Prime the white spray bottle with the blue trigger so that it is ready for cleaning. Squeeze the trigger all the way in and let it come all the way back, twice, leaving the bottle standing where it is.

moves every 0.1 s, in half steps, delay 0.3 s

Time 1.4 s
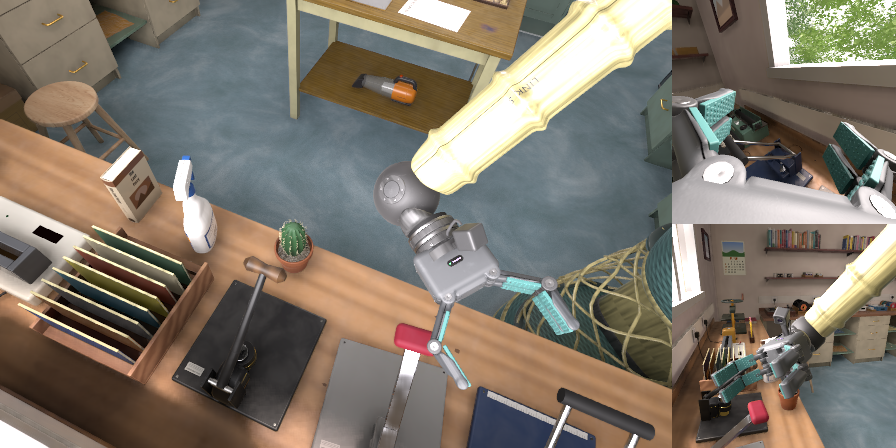C556 R555598277544507411416539461112e610512359

hold
R495500506502502501500
R484500516505508504500
R470500533507514504500
R456500547512520505500
R443502559515524507500
R435502569518528507500
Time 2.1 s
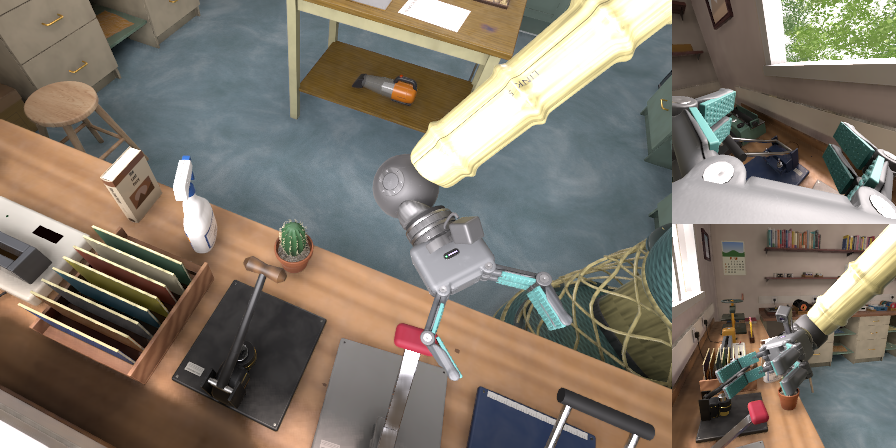C556 R552598279540510409414538466112e611511360

R430504575521532507500
R428506578521534507500
R426506577519532505500
R425506578519532502500
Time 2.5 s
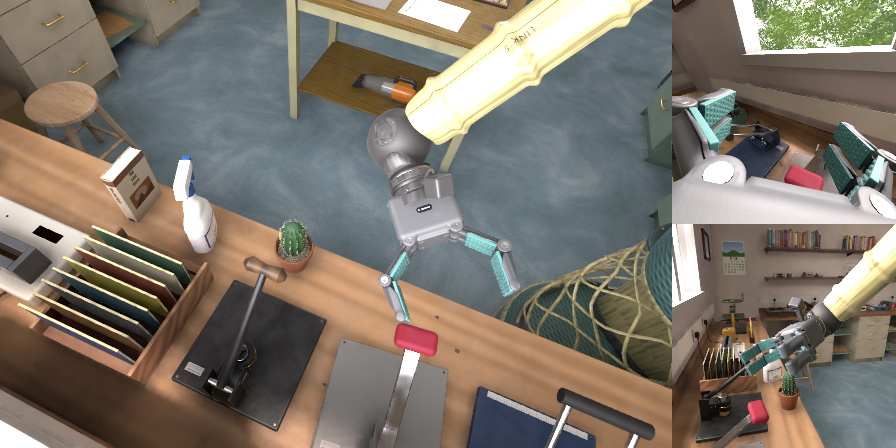C556 R541599291525520405409537484112e614507363

R425508578519534502500
R426508577519534502500
R425508575518534500500
R425510575520536498500
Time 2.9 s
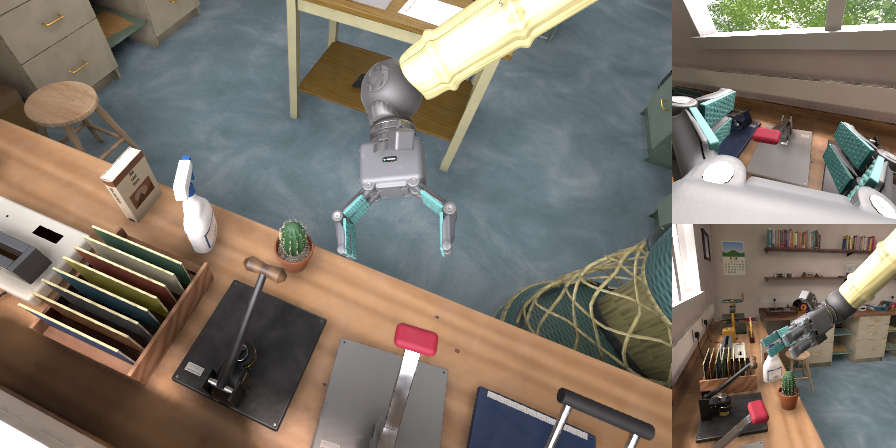C556 R523600311498536407407534515112e617504365

R426510574517536498500
R429510571517534498500
R427514569517536496500
R428516568515536494500
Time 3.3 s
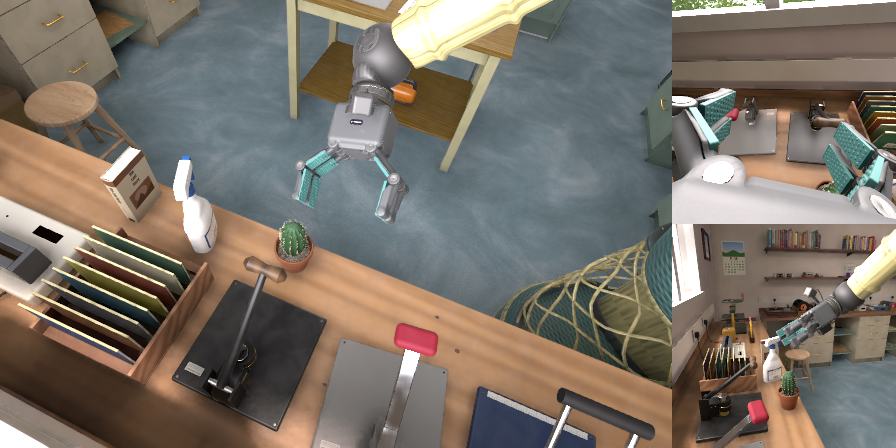C556 R507602328475548416415531543112e618505363

R431516565514536496500
R433516562514538496500
R436518556512538495500
R439518551509538495500
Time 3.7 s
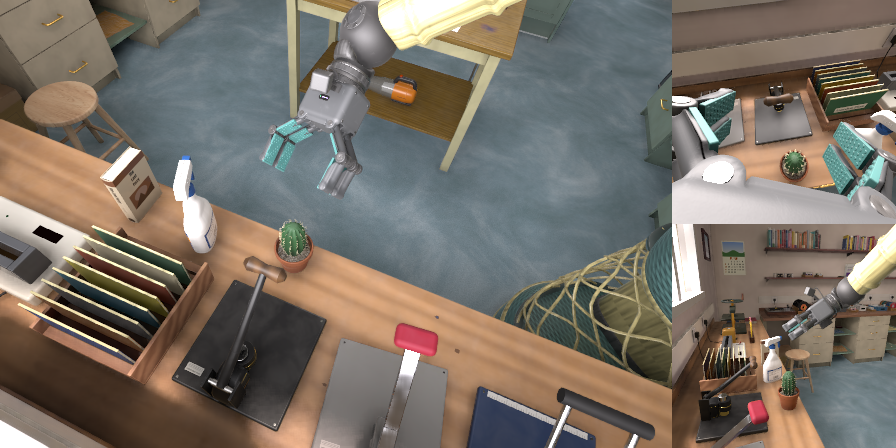C556 R491605344457558430430528566112e615508359

R442520545509538495500
R447522539509538495500
R450522532507538495500
R456524526505538497500
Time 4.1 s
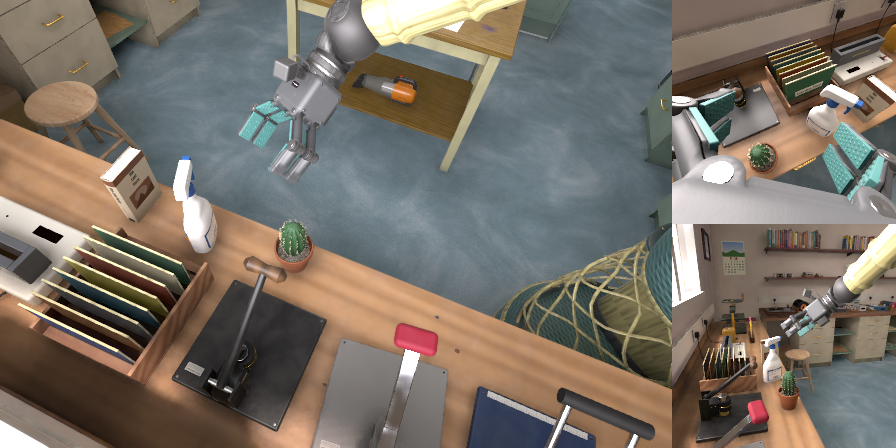C556 R477609356443565449453525584112e610513353

R462524518505536497500
R470522509504532498500
R479516501503526500500
R487512500503518500500
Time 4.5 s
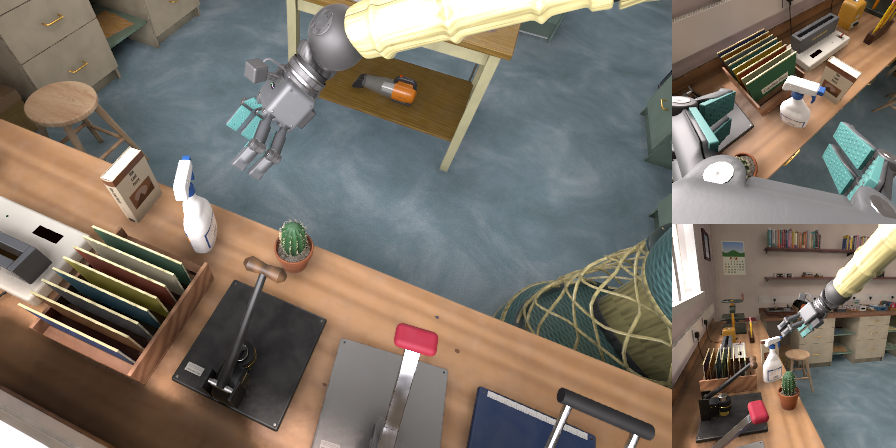C556 R467614364435569469479522595112e606521345

R493508499503512500500
hold
hold
hold
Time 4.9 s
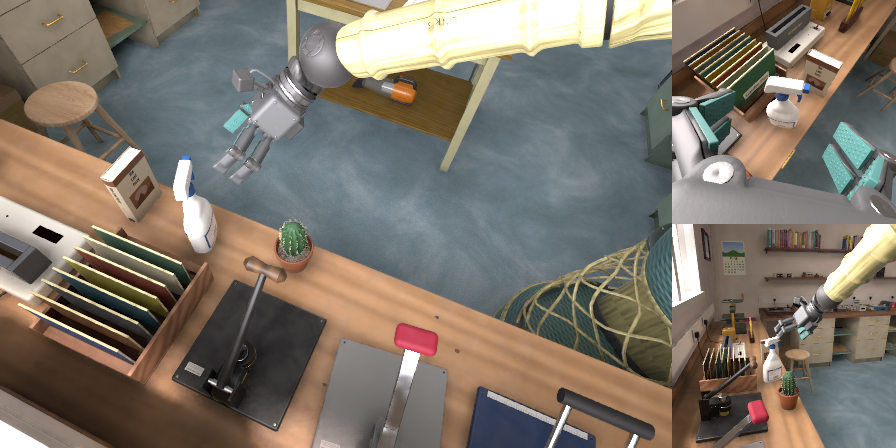C556 R463617365432570481494521598112e604527337

R500502497
R492510494
R485518490
R473532485
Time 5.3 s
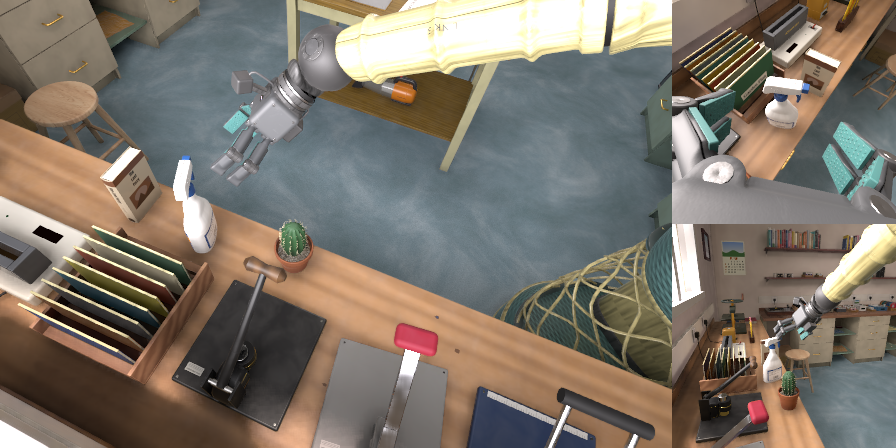C556 R462617364431570483497520598112e604528335

R463544482e467536512
R456548481e463542513
R456544487499500502485e462548508
R462538489e466546506
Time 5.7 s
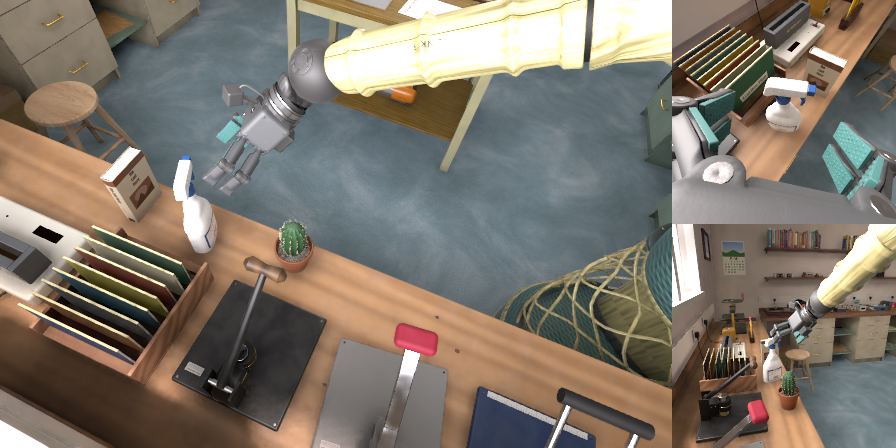C556 R458623362431571483497520598112e601531335

R469532490500500500479e474538507
R475526492e479530506
R482520493499498502492e485524503
R488510495e490514502
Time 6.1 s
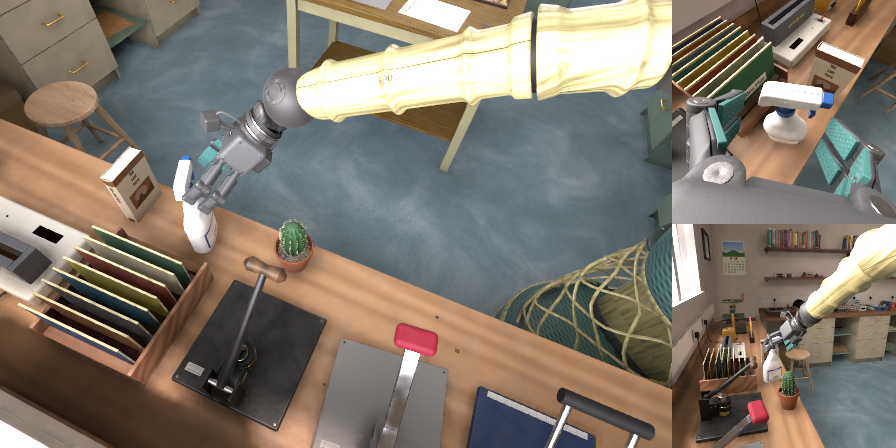C556 R449632359431571483497521598092e594541337

R494506498500500500494e495508503
R497502495497500500500
R499500494494500501494
R501498496493500499500
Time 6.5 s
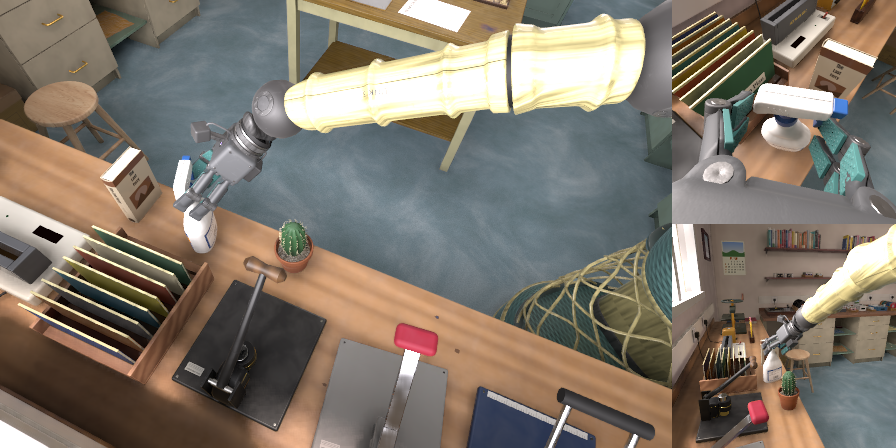C556 R445636358431570482496521598078e590547338

R503498497493500499490
R502498494494500501490
R501500498500500500490
R501500498502500501490
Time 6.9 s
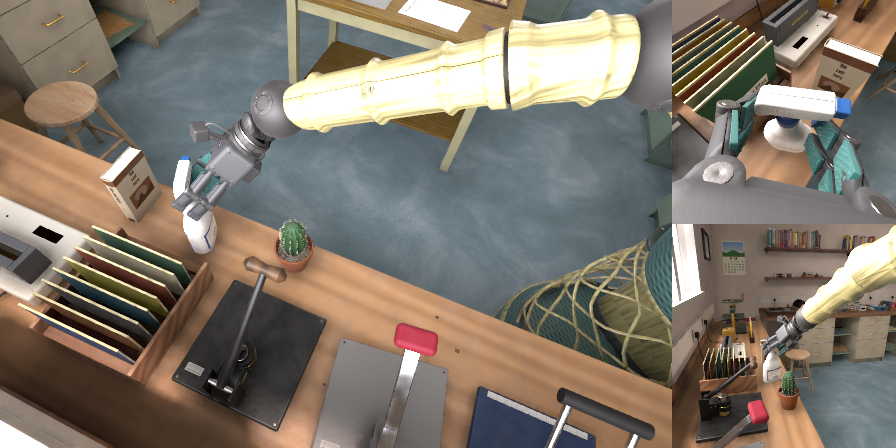C556 R445637357431570479496524597069e589547340

R501500498502500501490
hold
hold
R499500502503500500506
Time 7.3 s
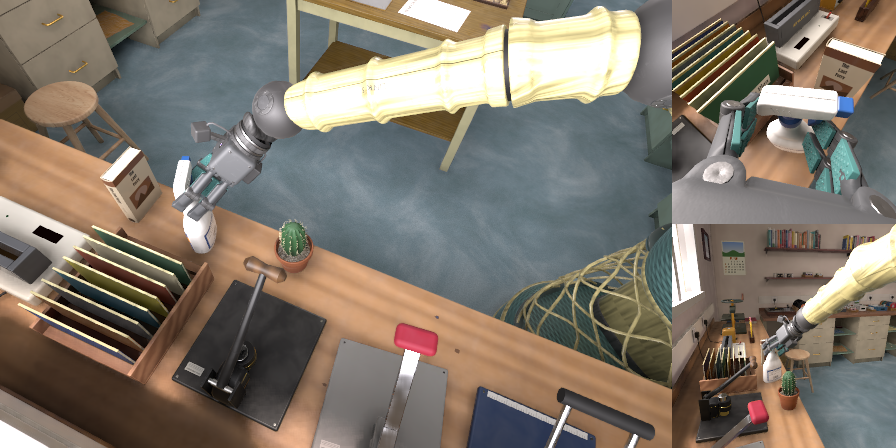C556 R445637357431569478496527596064e589546340

R499500504506500499510
R499500504509500502500
R500498503507500501500
R499498504506500499500
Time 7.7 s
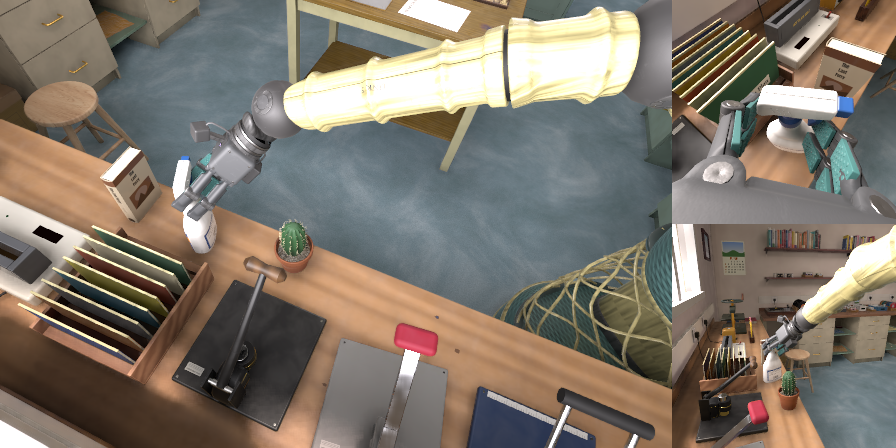C556 R445637357432570478496526596071e589546340

R499498504504500501506
hold
R501498498500500500494
R501498496497500500500
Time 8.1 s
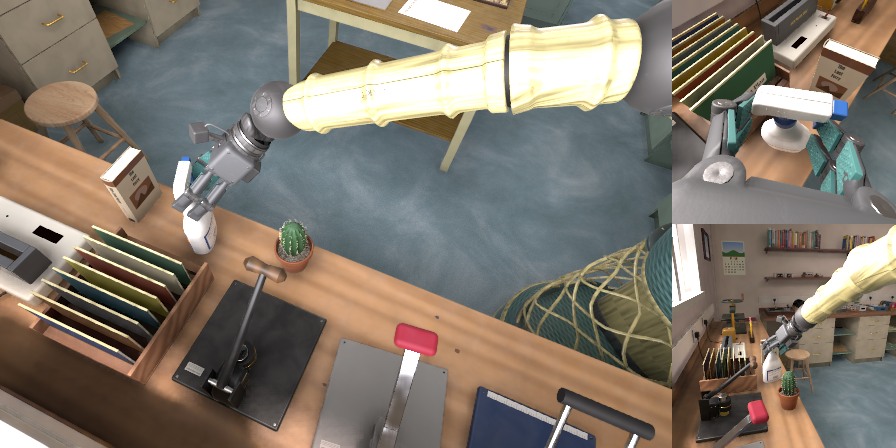C556 R444637358431570482496521598077e590547338

R501500496494500501489
R501500496493500499500
R503500497493500499490
R502500494496500499490
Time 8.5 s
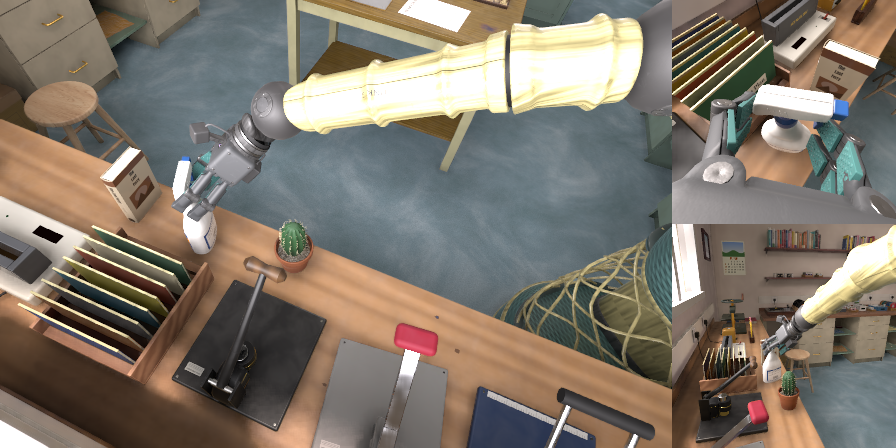C556 R444637357431570481496522597072e590547338

R501502498498502499490
R501500498500500500490
hold
hold
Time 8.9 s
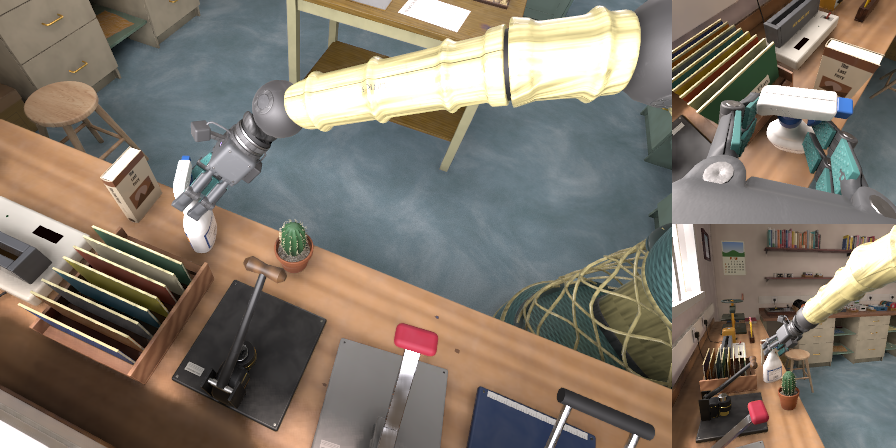C556 R445636357431569478496527596064e589546340

R500500500504500498506
R499500502507500501510
R499502504510500500500
R499500504
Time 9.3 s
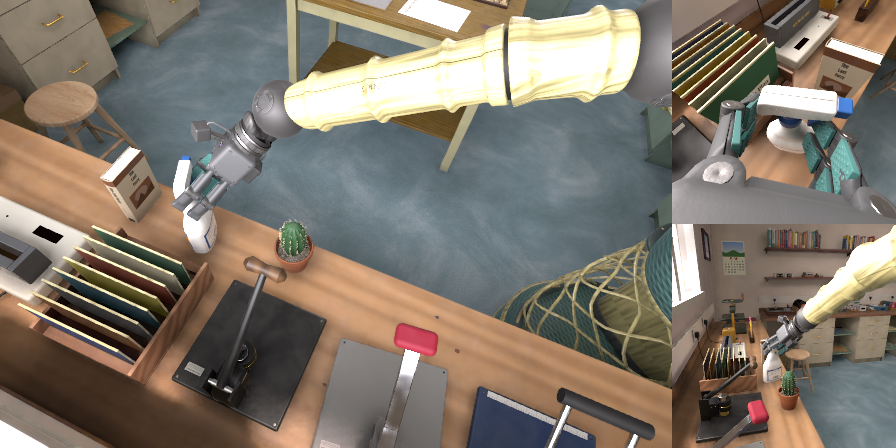C556 R445636357431569478496527596064e589546341

R499500504506500499500
R499498504504500501510
hold
hold
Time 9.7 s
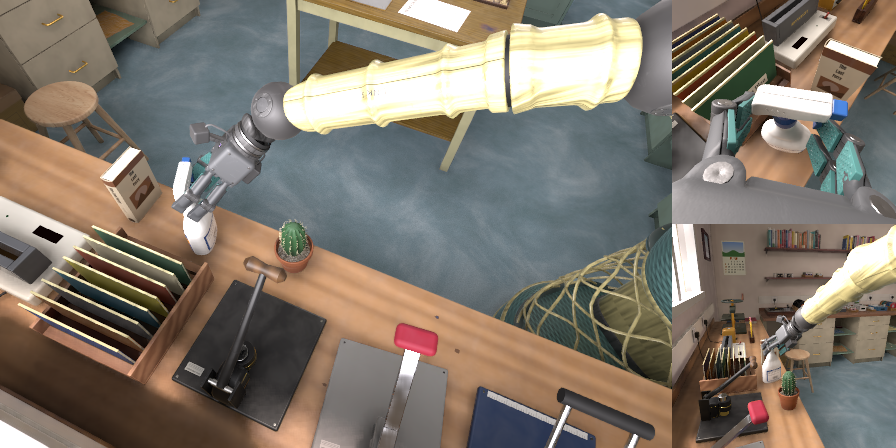C556 R444637357431570481496522597074e590547339

hold
R502498501500500500528
R507492504
R516484503
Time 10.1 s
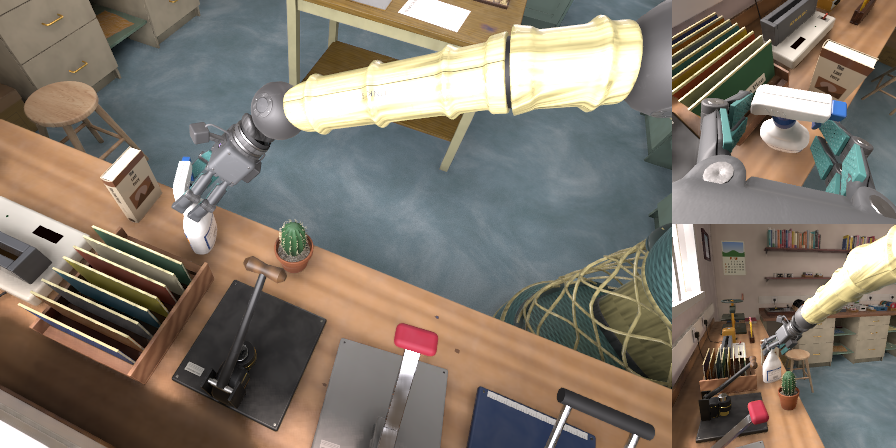C556 R444637358431570482496521598084e590547338

R530468507
R545454511
R558438514
R563434515
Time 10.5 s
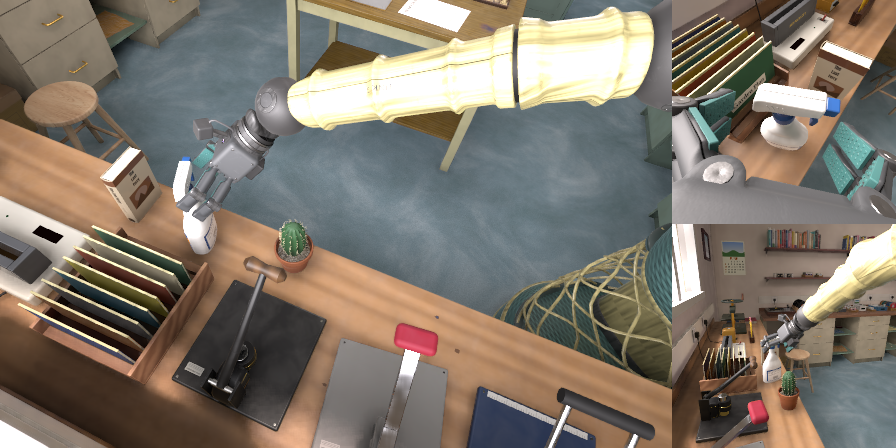C556 R446635358431570482496521598112e591545338

R555442515
R545454511
R530470507
R517482504
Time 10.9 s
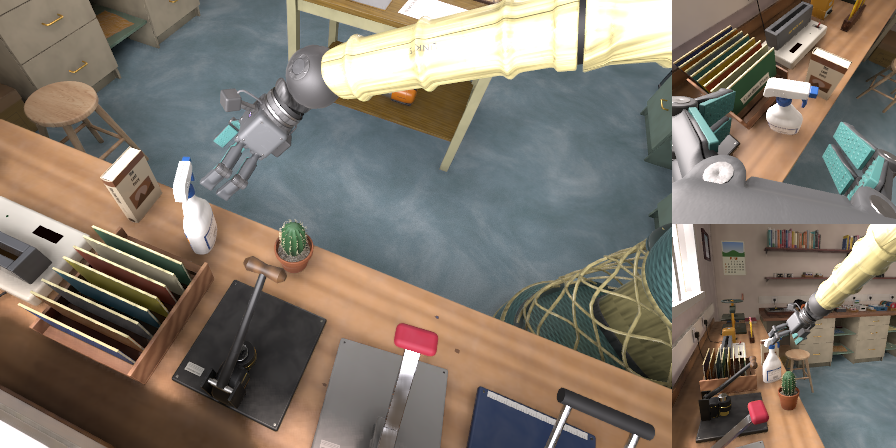C556 R459621362431570482496521598112e600532336

hold
R502498501
hold
hold
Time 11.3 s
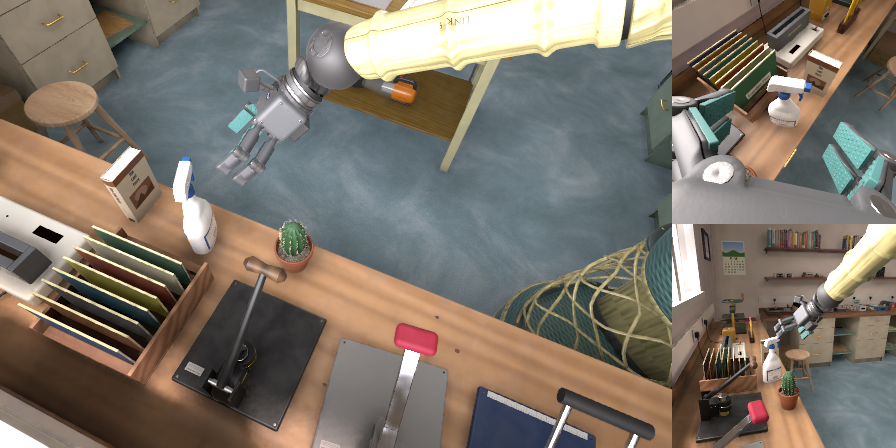C556 R465615363431570482496521598112e607525335

hold
hold
hold
R501500498
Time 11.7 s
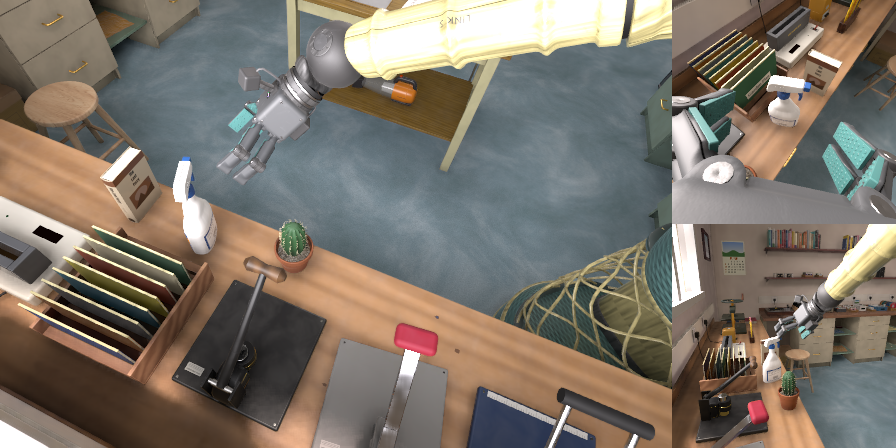C556 R465615363431570482496521598112e607525335

hold
hold
hold
hold
